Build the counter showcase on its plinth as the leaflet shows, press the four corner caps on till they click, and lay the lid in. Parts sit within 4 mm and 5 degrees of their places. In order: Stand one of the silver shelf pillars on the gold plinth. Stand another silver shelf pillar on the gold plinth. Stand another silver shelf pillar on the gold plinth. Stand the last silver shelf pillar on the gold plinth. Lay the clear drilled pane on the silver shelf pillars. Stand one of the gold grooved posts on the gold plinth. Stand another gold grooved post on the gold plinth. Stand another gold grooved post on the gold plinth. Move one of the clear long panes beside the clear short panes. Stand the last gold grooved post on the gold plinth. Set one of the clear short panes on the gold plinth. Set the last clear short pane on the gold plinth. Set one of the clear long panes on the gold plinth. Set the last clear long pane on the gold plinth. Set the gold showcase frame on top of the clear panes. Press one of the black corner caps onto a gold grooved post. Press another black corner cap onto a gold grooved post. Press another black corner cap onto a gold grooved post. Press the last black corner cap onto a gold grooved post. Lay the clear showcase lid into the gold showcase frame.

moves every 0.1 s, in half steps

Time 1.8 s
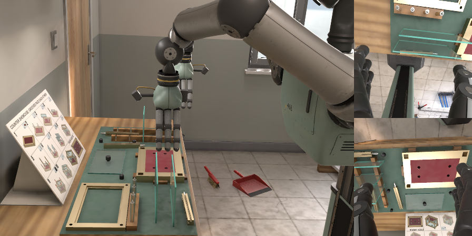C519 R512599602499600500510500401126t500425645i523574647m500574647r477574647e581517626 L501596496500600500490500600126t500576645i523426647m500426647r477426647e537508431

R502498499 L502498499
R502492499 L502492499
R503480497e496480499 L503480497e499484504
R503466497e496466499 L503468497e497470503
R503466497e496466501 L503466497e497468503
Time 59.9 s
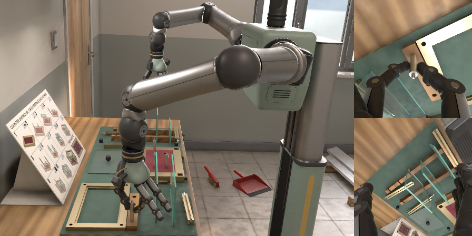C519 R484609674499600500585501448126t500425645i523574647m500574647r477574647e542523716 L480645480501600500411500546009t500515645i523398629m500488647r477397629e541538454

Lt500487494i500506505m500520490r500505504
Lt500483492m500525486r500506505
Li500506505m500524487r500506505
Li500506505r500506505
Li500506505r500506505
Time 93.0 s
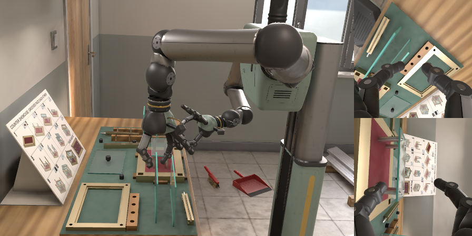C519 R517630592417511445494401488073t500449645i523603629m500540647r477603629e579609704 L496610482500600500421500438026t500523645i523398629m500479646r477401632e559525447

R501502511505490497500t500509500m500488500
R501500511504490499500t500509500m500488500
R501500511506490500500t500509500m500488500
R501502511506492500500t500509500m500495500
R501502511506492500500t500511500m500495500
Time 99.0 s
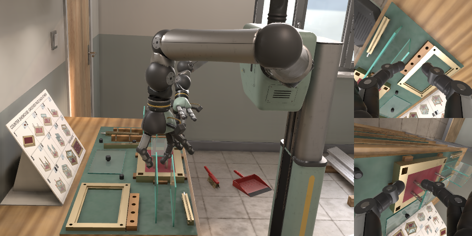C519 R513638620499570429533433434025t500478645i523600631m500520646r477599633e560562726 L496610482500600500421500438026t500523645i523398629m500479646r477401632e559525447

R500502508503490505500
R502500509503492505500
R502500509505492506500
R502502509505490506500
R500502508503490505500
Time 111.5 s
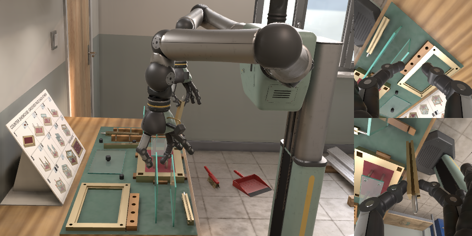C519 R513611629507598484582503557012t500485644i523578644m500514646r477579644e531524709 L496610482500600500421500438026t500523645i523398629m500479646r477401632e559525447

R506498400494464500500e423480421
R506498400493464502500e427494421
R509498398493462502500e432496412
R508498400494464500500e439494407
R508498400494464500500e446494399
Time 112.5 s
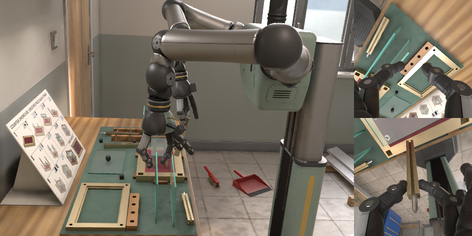C519 R517611572518597484525511596012t500485644i523578645m500514646r477579644e502519656 L496610482500600500421500438026t500523645i523398629m500479646r477401632e559525447

R507502419494468500500
R505506433494472500500
R504512457496478501500
R504518478498482501500e499504466
R502518494498488501500e499506483
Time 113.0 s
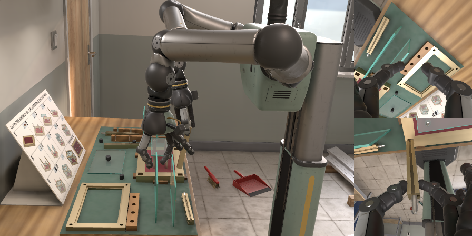C519 R518615556522597486501514599012t500485644i523578645m500514646r477579644e500521638 L496610482500600500421500438026t500523645i523398629m500479646r477401632e559525447

R502512501498492499500e498506493
R503506503498496499500e499504498
hold
hold
hold
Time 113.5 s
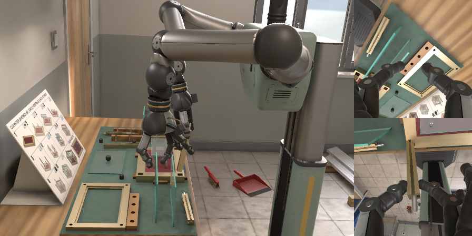C519 R518617556523596486497515599012t500485644i523578645m500514646r477579644e500521637 L496610482500600500421500438026t500523645i523398629m500479646r477401632e559525447

hold
hold
R503498505
hold
hold
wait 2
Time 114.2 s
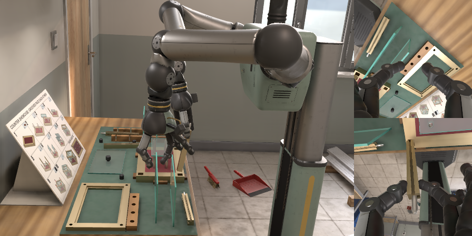C519 R518616556523596486497515599012t500485644i523578645m500514646r477579644e500521638 L496610482500600501421500438026t500523645i523398629m500479646r477401632e559525447

R501502502500502500500
R501506502
R501506502498502499500
R502506501
R502506501499502498500
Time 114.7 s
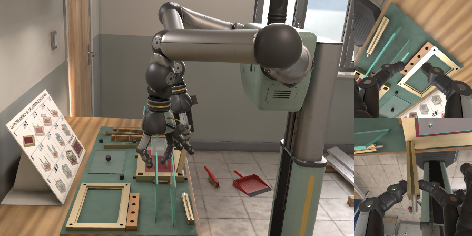C519 R518618556523596485499516599012t500485644i523578645m500514646r477579644e500523638 L496610482500600500421500438026t500523645i523398629m500479646r477401632e559525447

R504506501
R501504502
R503504503
R508502507
R510498509
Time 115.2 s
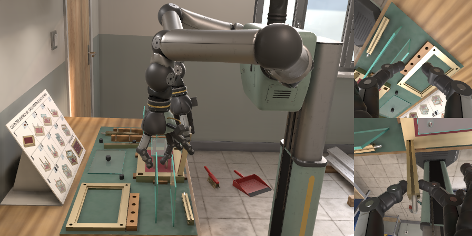C519 R519620557524596485500516599012t500485644i523578645m500514646r477579644e499524638 L496610482500600501421500438026t500523645i523398629m500479646r477401632e559525447

R503496505502500499500
R496498499506500495500
R493498494509500492500
R494498492509500492500
R494498492508500494500
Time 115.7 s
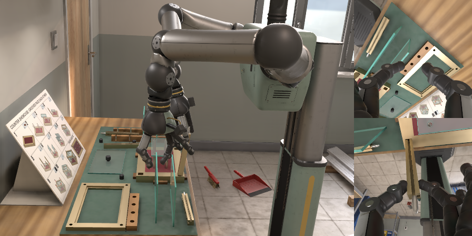C519 R518620555529595491500510600012t500485644i523578645m500514646r477579644e500524634 L496610482500600501421500438026t500523645i523398629m500479646r477401632e559525447

R493498494508500494500
R493498494508500494500
R493498494508500494500
R493498494506500493500
R493498494506500493500
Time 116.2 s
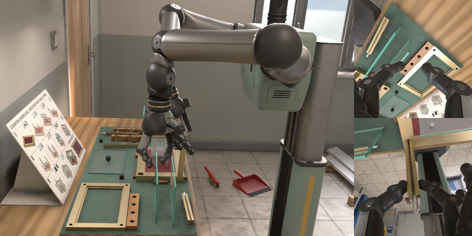C519 R515620553536593497501503600012t500485644i523578645m500514646r477579644e501524626 L496610482500600500421500438026t500523645i523398629m500479646r477401632e559525447

R493500494508500494500
R494500492508500494500
R496502493506500495500
R497504497
R496506499
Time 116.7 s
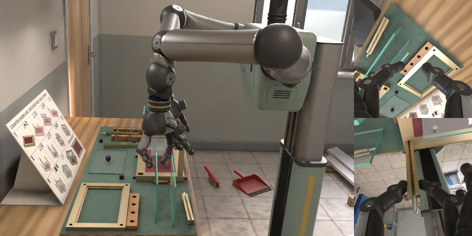C519 R514621551539592502500498600012t500485644i523578645m500514646r477579644e502525619 L496610482500600501421500438026t500523645i523398629m500479646r477401632e559525447

R498506499
R500506500
R502508501
R502508501
R501506502
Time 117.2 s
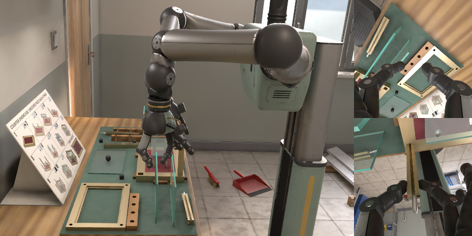C519 R513623550539592502500498600012t500485644i523578645m500514646r477579644e502526618 L496610482500600501421500439026t500523645i523398629m500479646r477401632e559525447

R501506502
R503508503
R503506503
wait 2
Rt500510496m500483493
Rt500501500m500498500
Rt500499500m500501500
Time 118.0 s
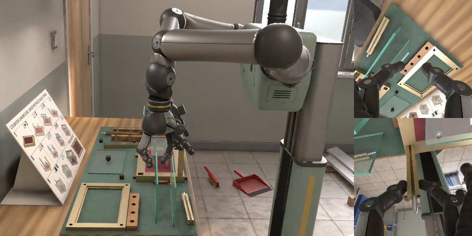C519 R513625550539592502500498600014t500484645i523578645m500515647r477579644e502528618 L496610482500600501421500438026t500523645i523398629m500479646r477401632e559525447

hold
Rt500499499m500500499
Rm500500499
Rt500496500m500504500
Rt500491500i500511494m500508500r500511494
Ri500514492r500517490
Rt500495500i500518490m500504500r500516490
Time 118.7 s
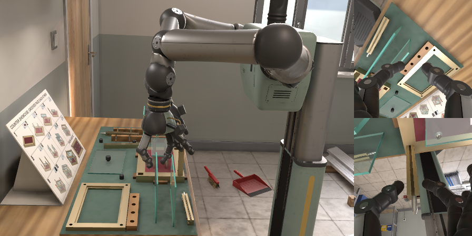C519 R513625550539592502500498600030t500475645i523588639m500523646r477590638e502528618 L496610482500600500421500438026t500523645i523398629m500479646r477401632e559525447

Ri500514490r500514490
Ri500510492
Ri500506495r500506495
Ri500504497r500503497
Rr500502498
hold
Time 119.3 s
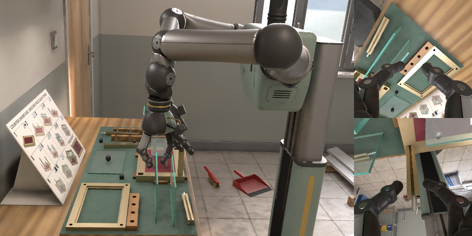C519 R513625550539592502500498600031t500475645i523602629m500523647r477602629e502528618 L496610482500600501421500438026t500523645i523398629m500479646r477401632e559525447

hold
R501472502
R501442502
R501418502501500502500
R500410508501500502500
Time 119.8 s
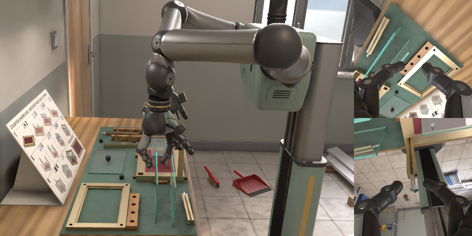C519 R513612550538592502500497600031t500475645i523602629m500523647r477602629e503521619 L496610482500600501421500438026t500523645i523398629m500479646r477401632e559525447

R479432538500500506500
R456466566500500508500t500501500m500498500
R441488583500500506500m500497499
R438496586500500506500t500507498i500497503m500489497r500499501
R440498585500500508500t500502500i500501500m500499500r500501500
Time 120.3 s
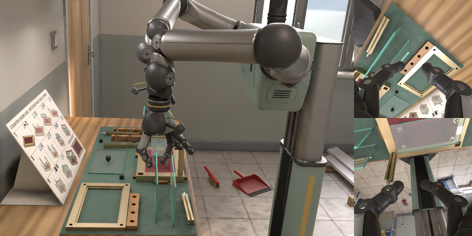C519 R499605569532595502501498600023t500477644i523602630m500518645r477602629e504512633 L496610482500600500421500439026t500523645i523398629m500479646r477401632e559525447

R442498585500500508500t500504499i500499501m500494499r500500501
R442498585500500508500t500499501i500501499m500504502r500501500
R442498585500500508500
R439498587500502508500i500502498
R440498585500502508500
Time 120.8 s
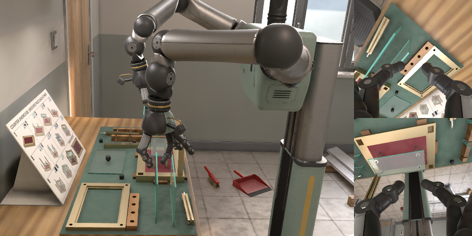C519 R481605592525597501502499600025t500477645i523601631m500520647r477601630e505509649 L496610482500600501421500438026t500523645i523398629m500479646r477401632e559525447

R440498585502500507500
R442498583502500507500e510490524
R442498583500500508500i500503497
R440498585500500508500
R439496587500500508500
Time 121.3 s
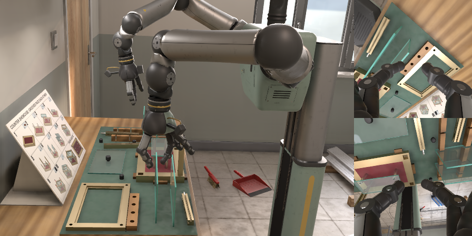C519 R464605614518598501502499600026t500477645i523601631m500521647r477601630e507507658 L496610482500600501421500438026t500523645i523398629m500479646r477401632e559525447

R440498585500500508500
R440498585499502510500e494518521
R442498583500502508500e492522519
R442500583500500508500
R440500585502500509500
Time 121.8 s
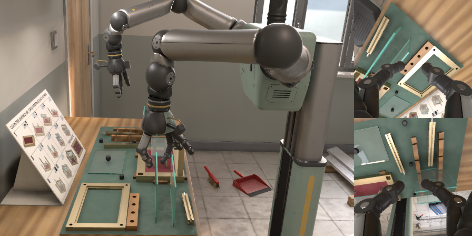C519 R446605637511599500503500600026t500477645i523601631m500521647r477601630e507510664 L496610482500600500421500438026t500523645i523398629m500479646r477401632e559525447

R442508583502500509500e486534504
R446520578499500510500e482542505
R459552561500500508500e482556511
R474580538500500508500e480570517
R491598518500500506500e485576523
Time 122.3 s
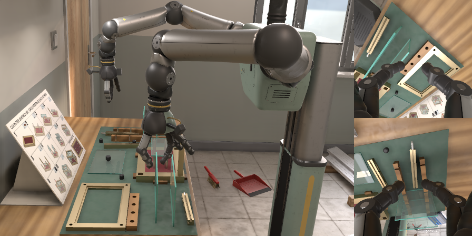C519 R434619653504600500503500600026t500477645i523601631m500521647r477601630e503522667 L496610482500600500421500438026t500523645i523398629m500479646r477401632e559525447

R500598506500500506500e488572519
R504590501500500506500e490564512
R504580499e492560506
R504566499499502504500
R504554501499502504500
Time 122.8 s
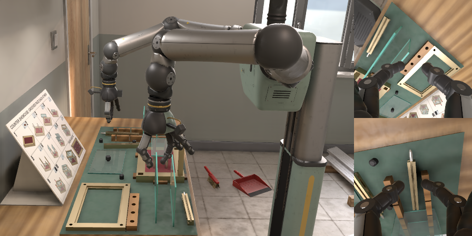C519 R434641653501600499504500600026t500477645i523601631m500521647r477601630e501539671 L496610482500600500421500438026t500523645i523398629m500479646r477401632e559525447

R502536501
R504524501
R502510501
hold
hold
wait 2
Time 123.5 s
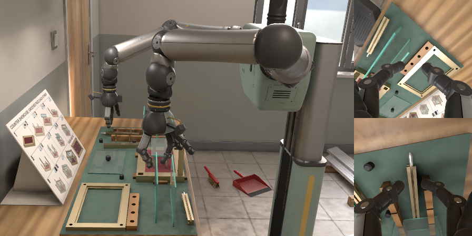C519 R434646653500600499504501600026t500477645i523601631m500521647r477601630e501542671 L496610482500600500421500438026t500523645i523398629m500479646r477401632e559525447

R504516501
R504532499
R502538499
R502536501
R503530503
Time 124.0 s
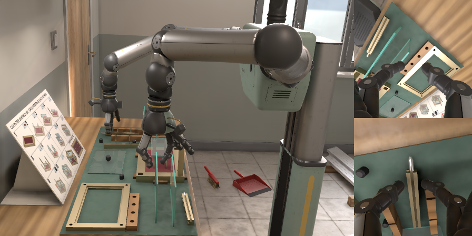C519 R434654653500600499504501600026t500477645i523601631m500521647r477601630e500547670 L496610482500600500421500438026t500523645i523398629m500479646r477401632e559525447

R504520501
R502508501
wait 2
Rt500501500i500502498m500498500
Rt500505500m500495500
Rm500494500
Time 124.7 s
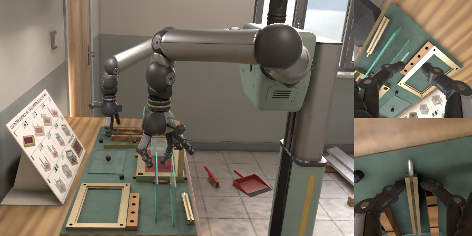C519 R434657653500600499504501600023t500478645i523600631m500519647r477601630e500549669 L496610482500600500421500438026t500523645i523398629m500479646r477401632e559525447

Rm500494500
Rt500505500m500494500
Rt500502500m500494500
Rt500502499i500502498m500495498r500501499
Rt500505498i500499501m500491496r500498502
Ri500496504r500494505
Rt500508498i500494505m500490496r500493506
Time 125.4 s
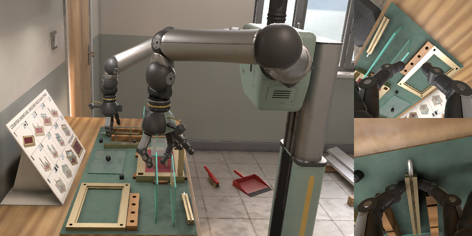C519 R434657653500600499504501600014t500482645i523598633m500513647r477599632e500549669 L496610482500600500421500438026t500523645i523398629m500479646r477401632e559525447

Ri500494505r500493505
Ri500494504r500494504
Rt500507498
R504494501
R508474500i500495503r500503498
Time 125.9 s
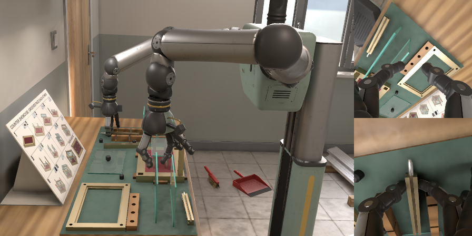C519 R434656653500600499504501600013t500482645i523590639m500513647r477586642e500549669 L496610482500600500421500438026t500523645i523398629m500479646r477401632e559525447

R515450500
R518434501499500502500i500494503
R523430500499500502500
R525430501499500504500i500496502r500502498
R527432500501500504500i500496502
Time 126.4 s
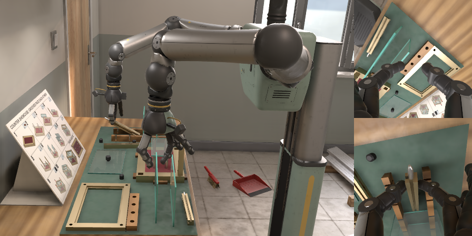C519 R439640653498600499503501600013t500482645i523583642m500513647r477588641e504537679 L496610482500600500421500438026t500523645i523398629m500479646r477401632e559525447

R529432500500500506500
R532434499500500508500
R533440501500500508500
R529450500500500508500
R523462500500500506500
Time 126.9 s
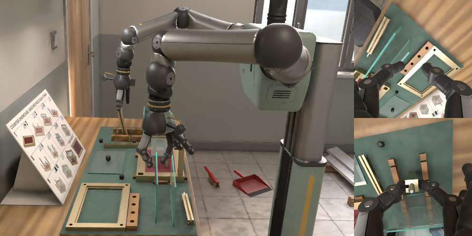C519 R446623653489599499503501600014t500482645i523580644m500513647r477585643e513528691 L496610482500600500421500438026t500523645i523398629m500479646r477401632e559525447

R516476501501500504500
R508486500
hold
hold
R502498499
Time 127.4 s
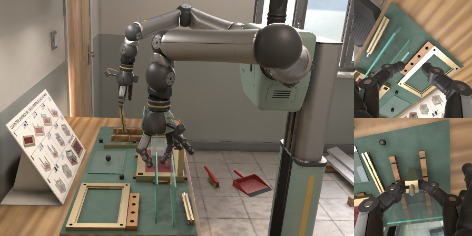C519 R448620653487599500503501600014t500482645i523580644m500513647r477585643e515526693 L496610482500600500421500438026t500523645i523398629m500479646r477401632e559525447

hold
hold
hold
R502498499
hold
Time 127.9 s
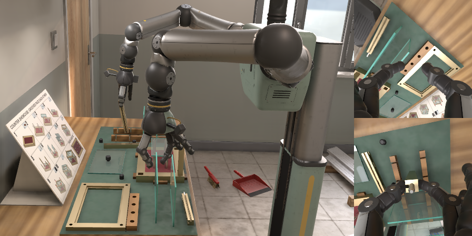C519 R448620652487599500503501600014t500482645i523580644m500513647r477585643e515526693 L496610482500600500421500438026t500523645i523398629m500479646r477401632e559525447

hold
hold
R505474497t500512495i500502499m500484493r500506496
R510450488498498499500t500518492m500475488
R526450462494496500500t500520491i500500499m500472485
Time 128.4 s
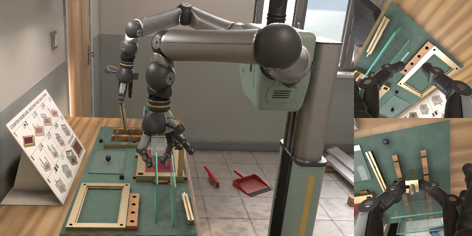C519 R449615651488599499503501600012t500483645i523581644m500513647r477586642e516524693 L496610482500600500421500438026t500523645i523398629m500479646r477401632e559525447

R542466435494496500500i500498501r500503498
R548482420494496500500i500497501
R550492413492496500500
R550500413492496500500i500498501e487494480
R552500413492496500500
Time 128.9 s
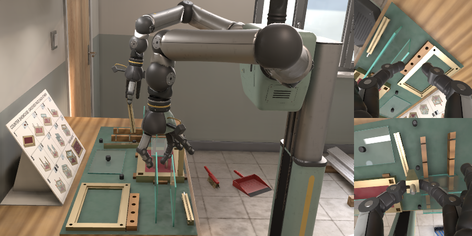C519 R461611629487599492499508600012t500484645i523578644m500513647r477587641e515521691 L496610482500600500421500438026t500523645i523398629m500479646r477401632e559525447

R548498420492496500500
R543500431494496498500
R532508447494496498500
R524518461
R514522481496498501500
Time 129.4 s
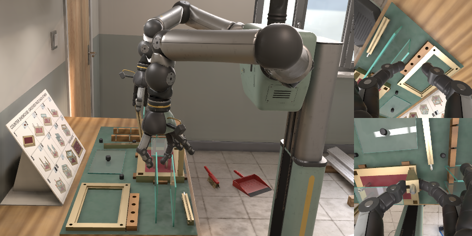C519 R471613612488598487496513599012t500484645i523578645m500513647r477587642e511522685 L496610482500600500421500438026t500523645i523398629m500479646r477401632e559525447

R507518496
R503510503
hold
hold
hold
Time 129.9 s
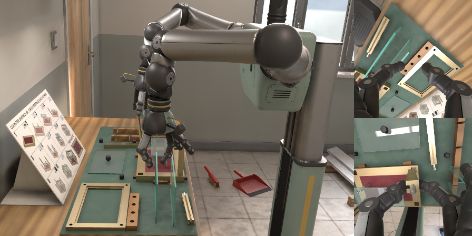C519 R471616611488598485495514599012t500484645i523578645m500513647r477587642e511524686 L496610482500600500421500438026t500523645i523398629m500479646r477401632e559525447

hold
hold
R501498504
hold
hold
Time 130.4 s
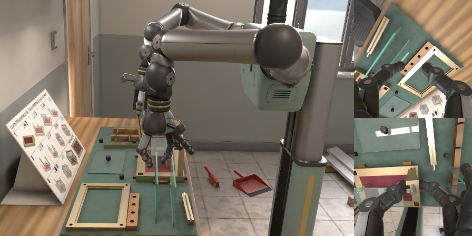C519 R471616611488598485495514599012t500484645i523578645m500513647r477587641e511524686 L496610482500600500421500438026t500523645i523398629m500479646r477401632e559525447

hold
R504500501
R502504501
R502506501502500499500
R502506501
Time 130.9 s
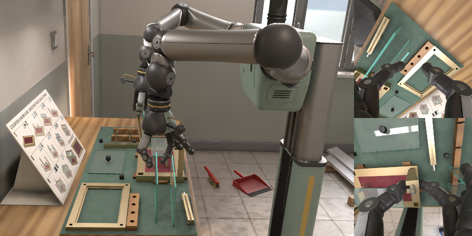C519 R471617611488598486495513599012t500484645i523578645m500513647r477587641e510525685 L496610482500600500421500438026t500523645i523398629m500479646r477401632e559525447

R502506501
R502506501502502499500
R503506503
R503506503500500500500
R499504502
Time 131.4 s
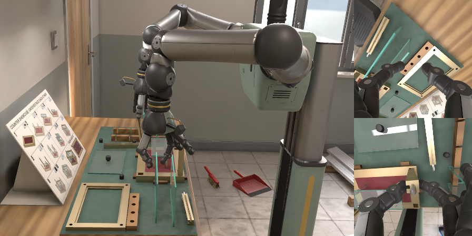C519 R471620611489599487496512599012t500484645i523578645m500513647r477587641e509526684 L496610482500600500421500438026t500523645i523398629m500479646r477401632e559525447

R496500505
R495498509
R501498504503500503500
R507498496506500508500
R510496493508500509500
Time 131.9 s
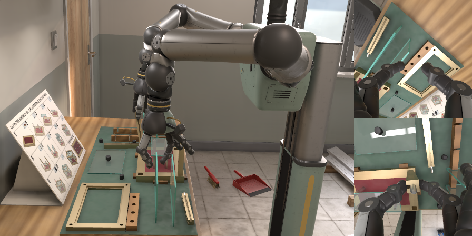C519 R471620611486598490495509599012t500484644i523578645m500513647r477587641e509525683 L496610482500600500421500438026t500523645i523398629m500479646r477401632e559525447

R512496493508500509500
R512498493506500508500
R512498493506500508500
R512498493508500509500
R510498495508500509500
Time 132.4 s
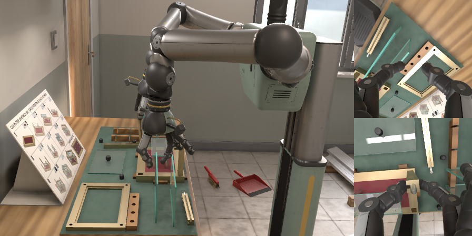C519 R473620609478598497495502600012t500484644i523578645m500513647r477587641e507523678 L496610482500600500421500438026t500523645i523398629m500479646r477401632e559525447

R510500495506500508500
R512500495506500508500
R512500493507500506500
R510500493507500506500e492488471
R510502495507500506500
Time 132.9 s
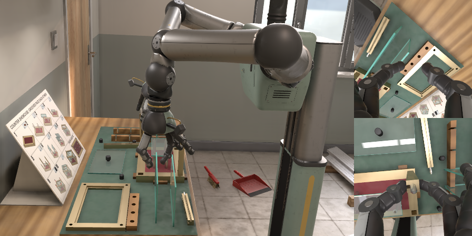C519 R476620607472596503495496600012t500484644i523578645m500513647r477587641e505521672 L496610482500600500421500438026t500523645i523398629m500479646r477401632e559525447

R509504496
R509506496
R506508500
R506508502
R504506501
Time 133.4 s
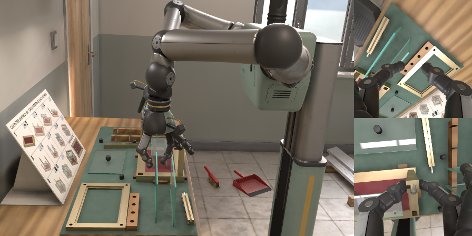C519 R477622606471596504495495600012t500484644i523578645m500513647r477587641e504522669 L496610482500600500421500438026t500523645i523398629m500479646r477401632e559525447

R504506501
R502506501
R502508501
R503508503
R503506503
